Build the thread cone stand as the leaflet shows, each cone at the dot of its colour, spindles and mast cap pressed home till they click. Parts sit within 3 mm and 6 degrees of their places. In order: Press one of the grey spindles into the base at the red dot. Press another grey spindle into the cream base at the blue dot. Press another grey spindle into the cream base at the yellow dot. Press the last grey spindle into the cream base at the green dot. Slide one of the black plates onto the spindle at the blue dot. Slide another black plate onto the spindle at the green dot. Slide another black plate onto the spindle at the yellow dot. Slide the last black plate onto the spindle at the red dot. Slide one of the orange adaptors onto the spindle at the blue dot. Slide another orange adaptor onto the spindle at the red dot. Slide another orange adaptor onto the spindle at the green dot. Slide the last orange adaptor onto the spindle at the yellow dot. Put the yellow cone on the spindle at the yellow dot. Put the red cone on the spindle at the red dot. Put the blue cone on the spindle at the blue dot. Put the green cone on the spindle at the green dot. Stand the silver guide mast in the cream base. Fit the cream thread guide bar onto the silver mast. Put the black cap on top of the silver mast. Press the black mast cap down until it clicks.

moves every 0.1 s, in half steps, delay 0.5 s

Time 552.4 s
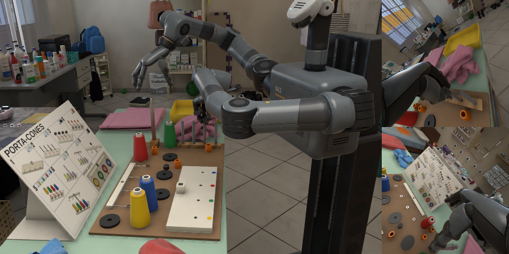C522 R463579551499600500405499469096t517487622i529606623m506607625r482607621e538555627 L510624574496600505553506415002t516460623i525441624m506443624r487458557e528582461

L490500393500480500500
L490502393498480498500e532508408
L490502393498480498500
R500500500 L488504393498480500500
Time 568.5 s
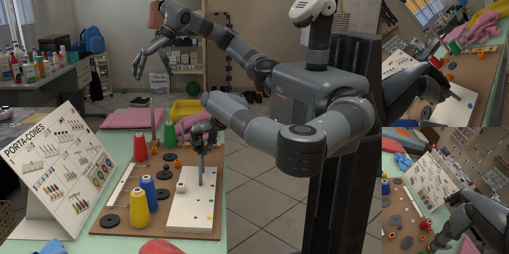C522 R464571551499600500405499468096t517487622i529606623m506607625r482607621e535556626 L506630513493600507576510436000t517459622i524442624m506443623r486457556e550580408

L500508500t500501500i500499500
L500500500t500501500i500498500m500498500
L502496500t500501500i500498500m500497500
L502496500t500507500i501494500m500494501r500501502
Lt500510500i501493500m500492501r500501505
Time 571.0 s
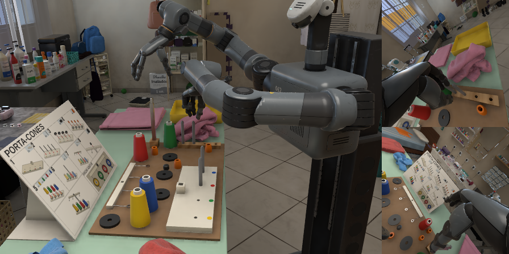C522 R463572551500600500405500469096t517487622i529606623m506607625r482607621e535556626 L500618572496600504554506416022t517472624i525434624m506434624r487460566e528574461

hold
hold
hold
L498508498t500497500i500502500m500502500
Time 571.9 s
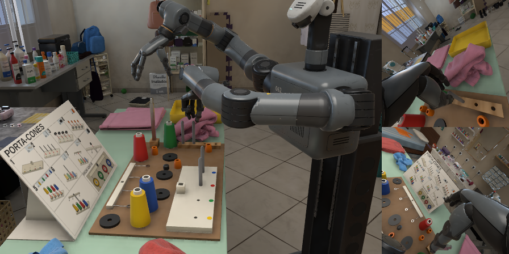C522 R463571551500600500405500468096t517487622i529606623m506607625r482607621e535556626 L499622575496600505553506416022t517472624i525434624m506434624r487460566e528576464

L500510500t500495500i500504500m500505500
Lt500499500i500501500m500501500
Lt501494498i500502499m500502499r500500499
Lt501488495i500504498m500504497r500500497
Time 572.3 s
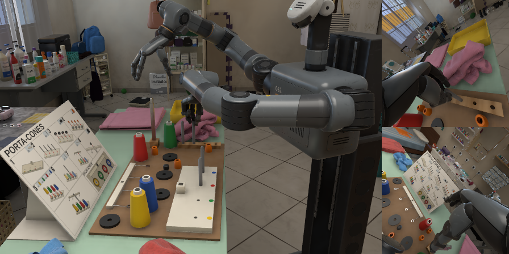C522 R463572551500600500405500468096t517487622i529606623m506607625r482607621e535556626 L499628575496600505553506416010t517466624i525439624m506440624r487460566e528579464

Lt502485495i500506498m500506497
Lt501487495r500500497
Li499507498r500500497
Lm500507497r500500497
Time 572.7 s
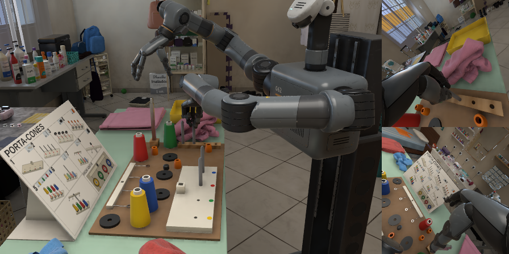C522 R463571551499600500405499468096t517487622i529606623m506607625r482607621e535556626 L499629575496600505553507416005t517464624i525441625m506444625r487460566e528579464

Lr500500497
hold
R496502499 L500498498r500499497
R481512493 L500482498
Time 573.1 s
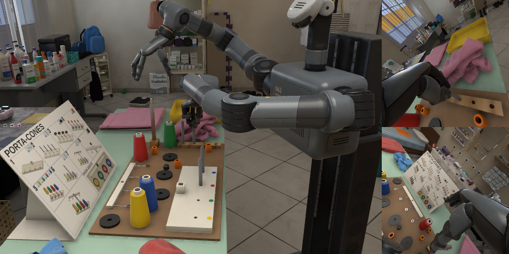C522 R463571551500600500405500468096t517487622i529606623m506607625r482607621e535556626 L499630575496600505553506416002t517461623i525441624m506444624r487460563e528579464

R464524486 L500462500
R442536481 L499448496500498500500r500499499
R427544475 L498442486500494500500
R423548472 L500444460500490500500e502476462
R429548475 L500450431500488500500
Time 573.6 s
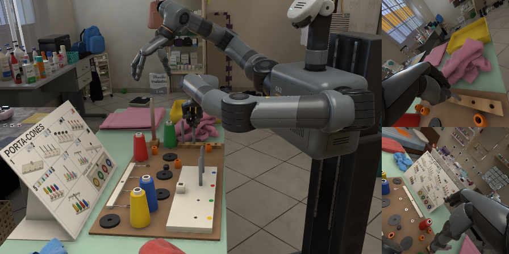C522 R463572551499600500405499468096t517487622i529606623m506607625r482607621e535556625 L499630575496600505553506416002t517461623i525442624m506444624r487459559e528579464

R446540480 L500468409500486500500
R466530487 L500486397500484500500
R483518495 L500498393500482500500
R496508499 L500506393498480498500
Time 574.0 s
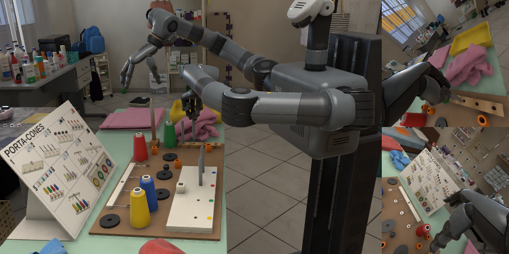C522 R451579547500600500405500469096t517487622i529606623m506607625r482607621e525560621 L499620574496600505555507417002t517461623i525442624m506444624r487458557e528574463

L500508395498478498500
R500500500 L500508393498478500500
L500508393498478500500
L498508392498478498500
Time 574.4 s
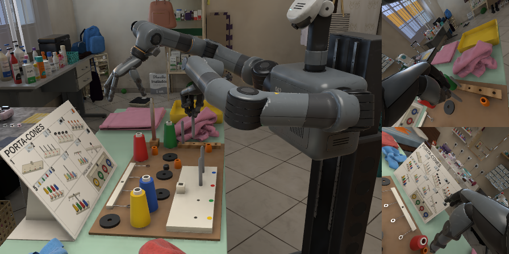C522 R438588543500600500405500469096t517487622i529606623m506607625r482607621e516566615 L498612553495600506565508424002t517461623i525442624m506444624r487458557e531570441

L498508392500478498500
L498506394500476500500
L498506394498476500500
L500508395498478500500
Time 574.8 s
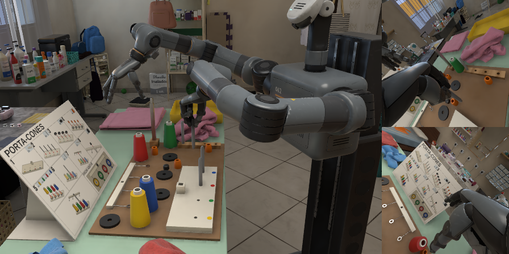C522 R438589543500600500405500469096t517487622i529606623m506607625r482607621e516566616 L498613533494600505575507434002t517461623i525442624m506444624r487458557e537570426

L500508393498478498500
L500506393498478498500
L498506394500480500500
R502500500 L500506397500482500500
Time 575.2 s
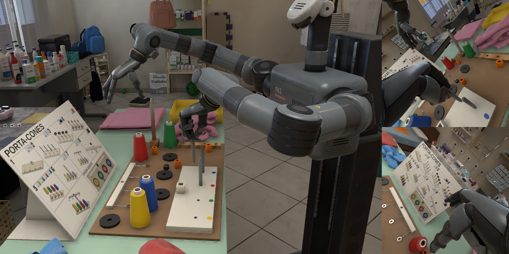C522 R438589543500600500405500469096t517487622i529606623m506607625r482607621e516566616 L498615509494600504585508448002t517461623i525442624m506444624r487458557e550570409

L500508395498482500500
L500508397498482500500
L499510403500486500500
L499514415500488498500
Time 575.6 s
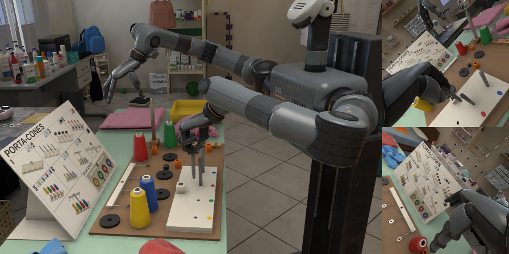C522 R438589543500600500405500469096t517487622i529606623m506607625r482607621e516566616 L498616486494600503593507463002t517461623i525442624m506444624r487458557e567570397

L499522443
L498528471498496500500
L500522490
L500510500
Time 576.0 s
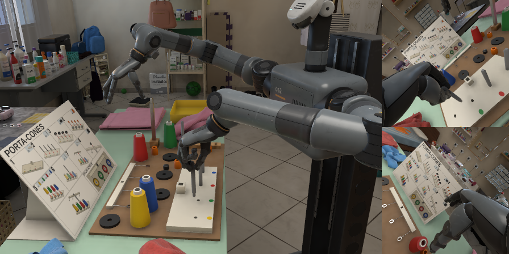C522 R438589543500600500405500469096t517487622i529606623m506607625r482607621e517566616 L497618463493600502597507476002t517461623i525442624m506444624r487458557e585569391

hold
hold
hold
L502500500502500502500
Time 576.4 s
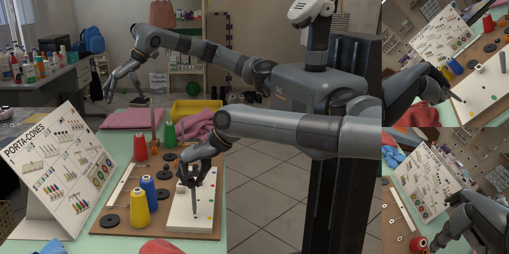C522 R438589543500600500405500469096t517487622i529606623m506607625r482607621e516566616 L497622450494600502598506482002t517461623i525442624m506444624r487458557e593569389

L506500503504500503500
L509500505504500503500
L511502506503500505500
L508504503
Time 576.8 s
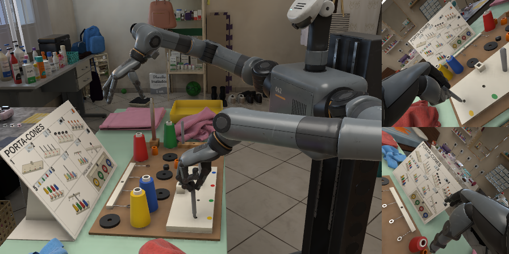C522 R438589543500600500405500469096t517487622i529606623m506607625r482607621e517566616 L497624450494600501598506483002t517461623i525442624m506444624r487458557e593569389

L502504500502500500500t502488496i499508497m500506497r500499499
L500508500
L500512500
L500512500t501490497i500506498m500504498
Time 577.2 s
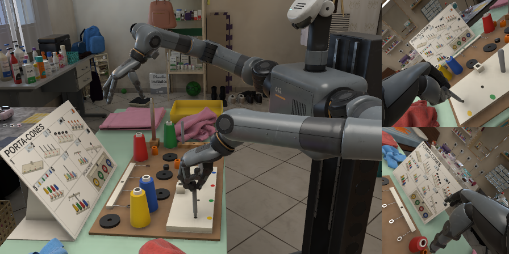C522 R438589543500600500405500469096t517487622i529606623m506607625r482607621e517566616 L498624451492600503598509483002t517461623i525442624m506444624r487458557e595569389

L500510502t501492498m500503499
L500510500i500505498
L500512500
L500512500
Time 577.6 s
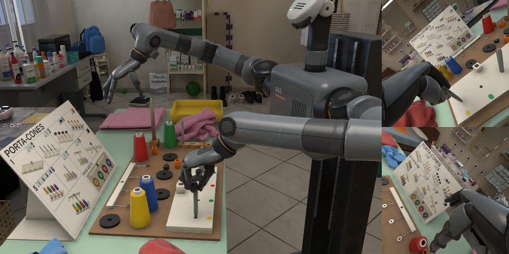C522 R438589543500600500405500469096t517487622i529606623m506607625r482607621e516566616 L499626451491600504598510483002t517462623i524442624m506444624r486457556e596569389

L502510500
L502508500t501491497m500504498
L500500500t501490496i500506498m500505498
Lt501489496i499507498
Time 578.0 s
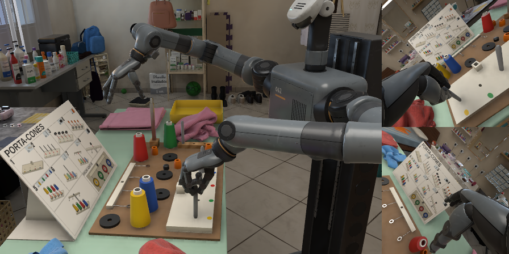C522 R438589543500600500405500469096t517487622i529606623m506607625r482607621e516566616 L499628451491600504598510483003t517462624i525442624m506444624r486457556e596570389

hold
hold
hold
hold
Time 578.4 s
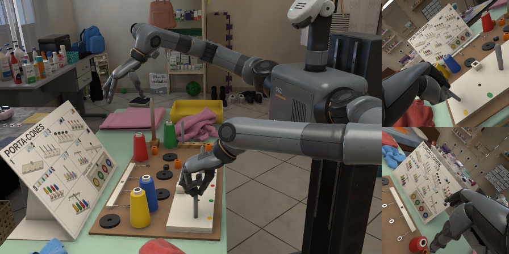C522 R438589543500600500405500469096t517487622i529606623m506607625r482607621e516566616 L499628451491599504598510483002t517462623i525442624m506444624r486457556e595570389

L500510500t501488496m500506497
L500520500t502482493i499510496m500508496
L502528498t503478491i499512495m500510495
L502534498t503475489i499514494m500511494
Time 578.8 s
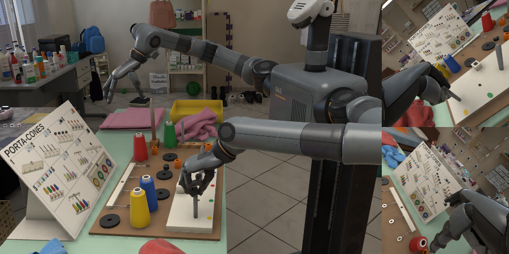C522 R438589543500600500405500469096t517487622i529606623m506607625r482607621e516566616 L499628451491599504598510483002t517462623i525442624m506444624r486457556e595570389

L501536496t504472487m500512494
L500536498
L500536500i499514495m500512494
L500536500
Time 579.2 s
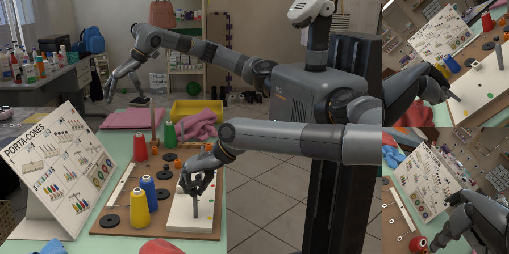C522 R438589543500600500405499469096t517487622i529606623m506607625r482607621e516566616 L499629451490599504598511483000t517460623i525442624m506445623r486457556e595570389

hold
hold
L500526500t502486495i499508498m500506498
L500516500t500501500i500501500m500500501
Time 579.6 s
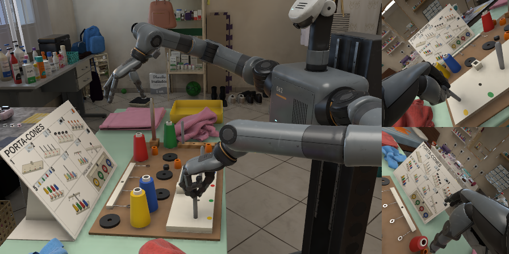C522 R439589543499600500405499469096t517487622i529606623m506607625r482607621e516566616 L499630451489599504598512483000t517459622i525442624m506445623r486457556e595571389

L498508502i500500499m500499500
L500500502t500502500i500499500m500498500
L502498502t500501500i500498500m500497500
L502498502t500502500i500497500m500497500
L500498502t500508501i501493500m500492501r500502504
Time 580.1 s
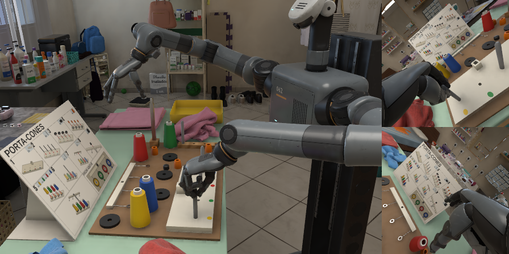C522 R439589543499600500405499469096t517487622i529606623m506607625r482607621e516566616 L499630451489599504598511483000t517459622i525440625m506445623r486457556e595571389

L500494502t500509501i501492500m500490501r500503506
L500472502i500496500m500491501r500502507
L499448504500502500500i500501500m500497501r500501506
L499430520500506500500m500501500r500500504
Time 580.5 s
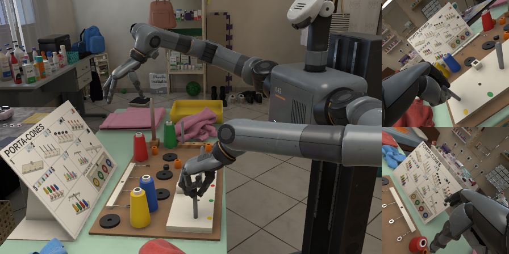C522 R438589543500600500405500469096t517487622i529606623m506607625r482607621e517566616 L499629451491599504598510483006t517463623i525438624m506443623r486457556e595571389

L496426540500508500500i500502500m500502500r500500503
L493442572498512500500
L490466596498514500500
L490486608500516500500e408504522
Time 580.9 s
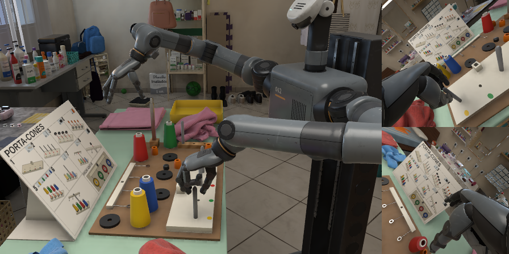C522 R438589543500600500405500469096t517487622i529606623m506607625r482607621e517566616 L499624452491599505598510482022t517471624i525432624m506432624r487460564e596569389

L489498612500516500500
L491504612500518500500
L491504610500518500500
L491504610500518500500
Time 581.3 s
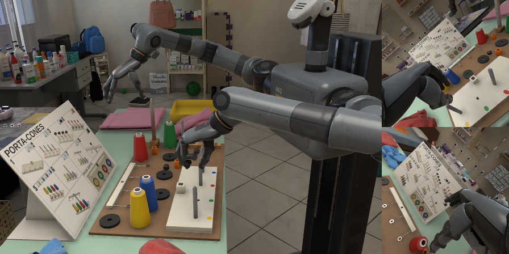C522 R438589543500600500405500469096t517487622i529606623m506607625r482607621e516566616 L498611466491600504596509474021t517471624i525434624m506434624r487460567e585568391

L489506610500520500500
L489506610500520500500
L491504610500520502500
L491504610500520502500
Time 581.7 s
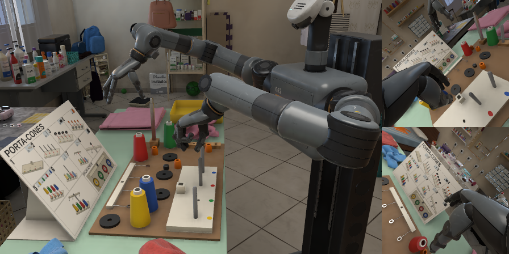C522 R438589543500600500405500469096t517487622i529606623m506607625r482607621e516566616 L495611490493600505592509461021t517472624i525434624m506434624r487460567e563570399

L491504610500520500500
L491504610500520500500
L489504610500518500500
L489504610500518502500
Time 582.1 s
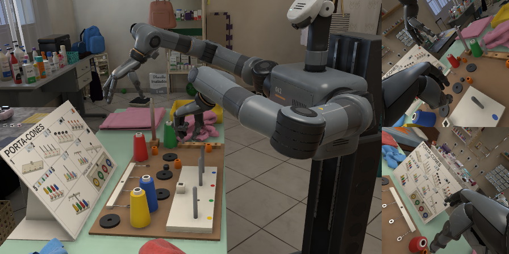C522 R438589543500600500405500469096t517487622i529606623m506607625r482607621e516566616 L494613511494600505586507450021t517472624i525434624m506434624r487460567e549571410

L489506610502518502500
L489506610502516500500
L490506608502514500500
L491506602502512502500
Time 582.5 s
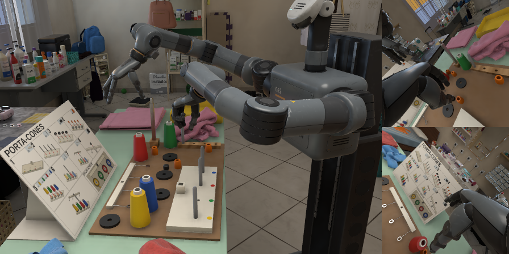C522 R438589543500600500405500469096t517487622i529606623m506607625r482607621e516566616 L491614538495600504577506436021t517472624i525434624m506434624r487460567e533571433

L490510590502510502500
L493520560502508500500
L495526530
L497518510
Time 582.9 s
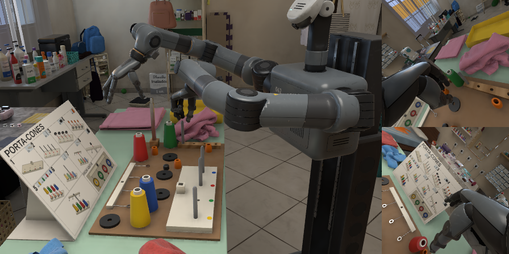C522 R438589543500600500405500469096t517487622i529606623m506607625r482607621e516566616 L490615559496600504569506428021t517472624i525434624m506434624r487460567e529572450

L498510500
L498504498500500502500
hold
hold
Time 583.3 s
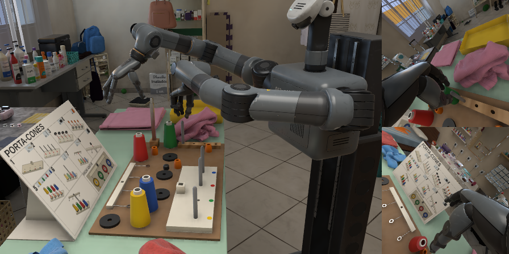C522 R438589543500600500405500469096t517487622i529606623m506607625r482607621e516566616 L488619576496600504564506423021t517472624i525434624m506434624r487460567e528574468

hold
L500506498t500498500i500502500m500502500
L500516498t500495500i500504500m500505500
L500524500
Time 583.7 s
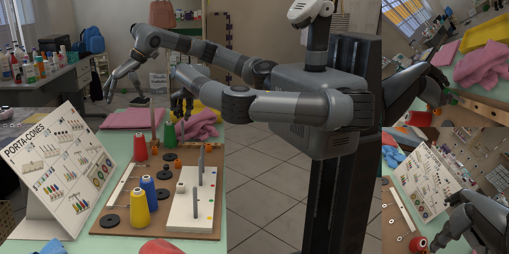C522 R438589543500600500405500469096t517487622i529606623m506607625r482607621e516566616 L488621577495600505564507423021t517472624i525434624m506434624r487460567e528575469

L500528500t500495500i500504500m500505500
L500524500t500496500i500504500m500505500
L500518500t500496500i500504500m500505500
Lt500496500i500504500m500505500
L500502498t500501500m500501500
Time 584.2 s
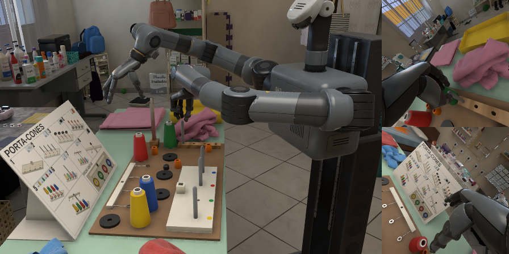C522 R438589543500600500405500469096t517487622i529606623m506607625r482607621e516566616 L488623576495600505564507423017t517470624i525436624m506436624r487460567e528576469

Lt500495498i500502499m500502499r500500499
Lt501489496i500503498m500504497r500500497
Lt502484495i500505498m500505497
Lt502486495r500500497
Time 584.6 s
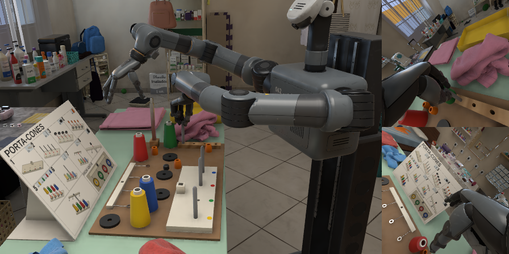C522 R438589543500600500405500469096t517487622i529606623m506607625r482607621e516566616 L488628577495600505564507423005t517464624i525441625m506443625r487460567e528578469

Lt501488496i499507498m500506498r500500497
Lr500500497
L500500500m500506497r500500497
Lr500500497
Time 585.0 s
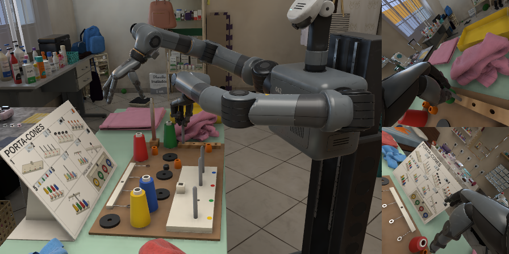C522 R438589543500600500405500469096t517487622i529606623m506607625r482607621e516566616 L488628576495600505564507423003t517463623i525442624m506444624r487460565e528578469

L500498500
L500480500r500499498
L500464498
L502462484500498500500
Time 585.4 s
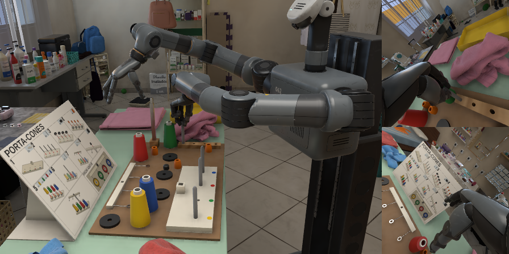C522 R438589543500600500405500469096t517487622i529606623m506607625r482607621e516566616 L488628576495600505564507423002t517462623i525442624m506444624r487460561e528578469

L505466468500496500500r500499499
L507476440500494500500
L509486414500492500500e500496417
L511494399500488500500
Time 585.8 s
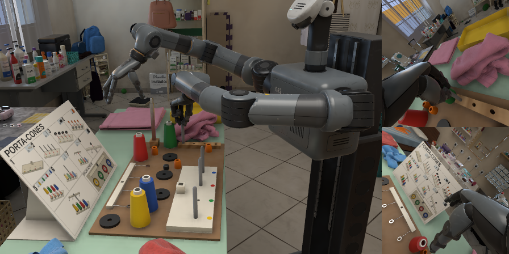C522 R438589543500600500405500469096t517487622i529606623m506607625r482607621e516566616 L488627576495600505564507423002t517462623i525442624m506444624r487459558e528578469

L512496395500486500500
L512500393498484498500
L512500395498484498500
L512498393500484500500
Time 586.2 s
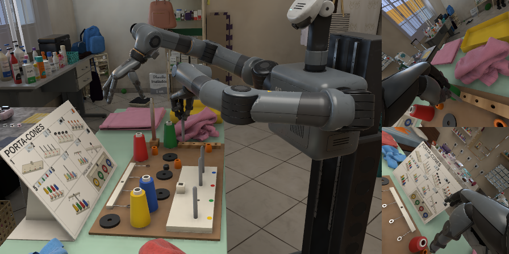C522 R438589543500600500405500469096t517487622i529606623m506607625r482607621e517566616 L489619567495600505566507425002t517462623i525442624m506444624r487458557e528574457

L512498393500482500500
L512498393498482498500
L512500393498482498500
L512500393498482498500
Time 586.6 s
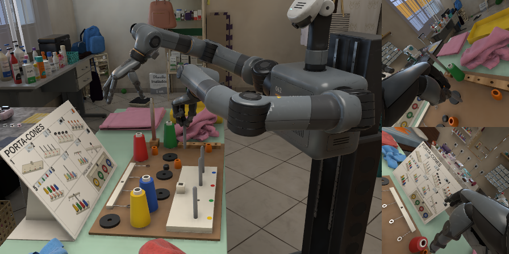C522 R438589543500600500405500469096t517487622i529606623m506607625r482607621e517565616 L491618547494600505573507432002t517462623i525442624m506445624r487458557e531573441

L512498393498482498500
L512496393500482500500
L512498393500484500500
L512500393498486498500
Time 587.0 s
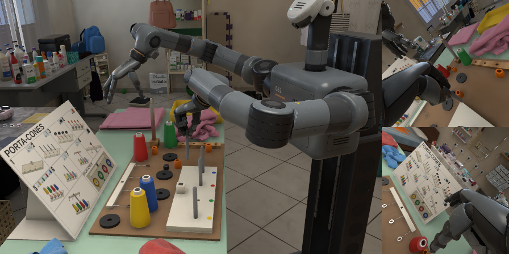C522 R438589543500600500405500469096t517487622i529606623m506607625r482607621e517565616 L494618521494600504582508443002t517462623i525442624m506445624r487458557e543571417

L512500397498486498500
L510504404498488500500
L508508418498492500500
L506516448500494500500
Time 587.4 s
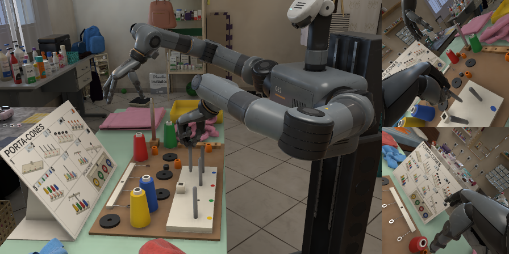C522 R438589543500600500405500469096t517487622i529606623m506607625r482607621e517565616 L496617501493600504588508454002t517462623i525442624m506445624r487458557e555570405

L502524474
L501522492
L500512500
hold
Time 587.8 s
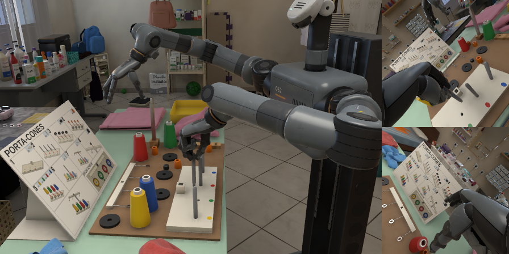C522 R438589543500600500405500469096t517487622i529606623m506607625r482607621e517565616 L499618477493600502593507463002t517462623i525442624m506445624r487458557e577569392

hold
hold
L502500500
L506500501502500500500
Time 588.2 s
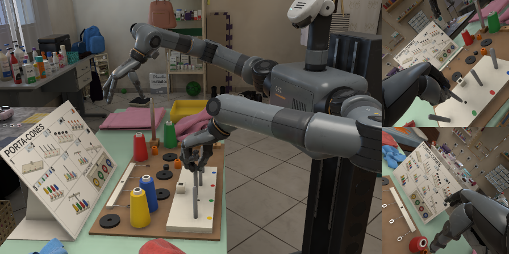C522 R438589543500600500405500469096t517487622i529606623m506607625r482607621e517565616 L499622471493600503594507465002t517462623i525442624m506445624r487458557e581570391

L510500503504500501500
L512502504504500499500
hold
L502504500502500500500
L500508500
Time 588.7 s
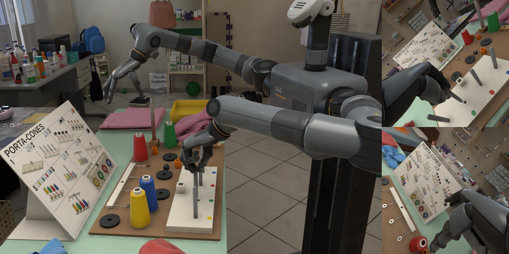C522 R438589543500600500405500469096t517487622i529606623m506607625r482607621e517565616 L499622471493600502593507465002t517462623i525442624m506445624r487458557e580570391

L500512500
L500512500
L500512500
L500512500
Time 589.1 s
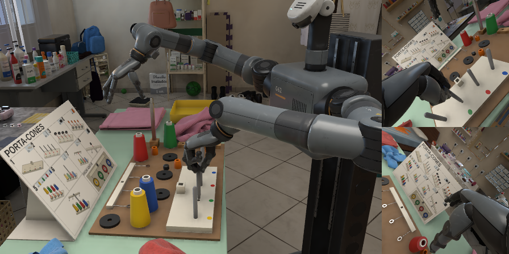C522 R438589543500600500405500469096t517487622i529606623m506607625r482607621e517565616 L501623472494600505594508466002t517462623i525442624m506445624r487458557e582570391

L502510500
L502510500
L500510500
L500508500
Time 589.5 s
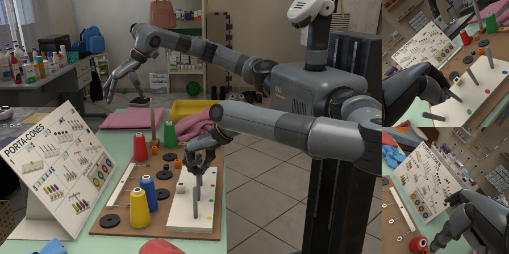C522 R438589543500600500405500469096t517487622i529606623m506607625r482607621e517565616 L501625472493600506593508466002t517462623i525442624m506445624r487458557e582571391

Lt500489496i499508497m500504498r500499499
L500500500
hold
hold
